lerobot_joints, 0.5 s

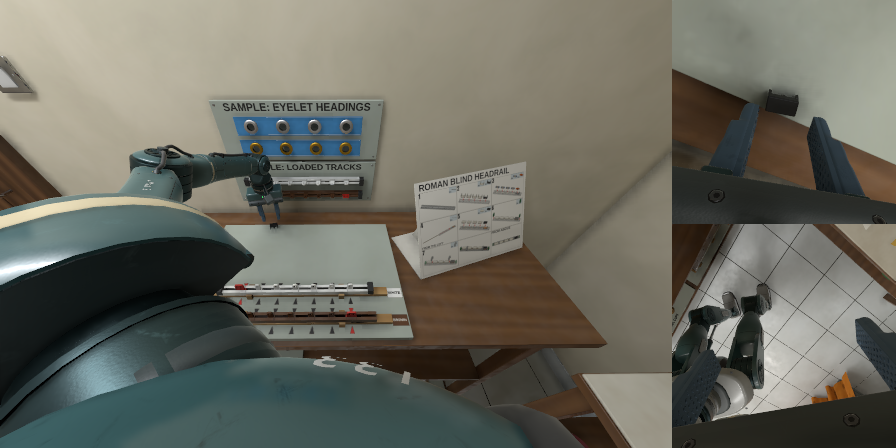R joints 168 73 -124 120 -50 115 -131, 267 -329 489, 0 0 -100, 0 -100 0, 110. L joints 65 70 -90 51 99 -66 32, 413 631 77, 0 0 -100, -80 60 0, 41. Torso joints 480. Base. Head 40 43. Camera 93 53 613, 56 47 -68, 64 -77 0
{"right_j1.pos": 168.2, "right_j2.pos": 72.7, "right_j3.pos": -124.3, "right_j4.pos": 119.8, "right_j5.pos": -50.3, "right_j6.pos": 115.5, "right_j7.pos": -130.6, "right_grip.pos": 100, "left_j1.pos": 64.9, "left_j2.pos": 70.0, "left_j3.pos": -90.1, "left_j4.pos": 50.7, "left_j5.pos": 99.0, "left_j6.pos": -66.3, "left_j7.pos": 31.9, "left_grip.pos": 37, "t1.pos": 479.9, "forward.pos": 0.0, "left.pos": 0.0, "turn_left.pos": 0.0, "pan.pos": 39.9, "tilt.pos": 42.9}

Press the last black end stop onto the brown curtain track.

{"right_j1.pos": 168.3, "right_j2.pos": 72.7, "right_j3.pos": -124.3, "right_j4.pos": 119.9, "right_j5.pos": -50.3, "right_j6.pos": 115.5, "right_j7.pos": -130.6, "right_grip.pos": 100, "left_j1.pos": 59.9, "left_j2.pos": 65.6, "left_j3.pos": -89.3, "left_j4.pos": 44.4, "left_j5.pos": 101.5, "left_j6.pos": -62.4, "left_j7.pos": 29.5, "left_grip.pos": 37, "t1.pos": 480.0, "forward.pos": 0.2, "left.pos": -0.2, "turn_left.pos": 0.0, "pan.pos": 39.8, "tilt.pos": 42.9}
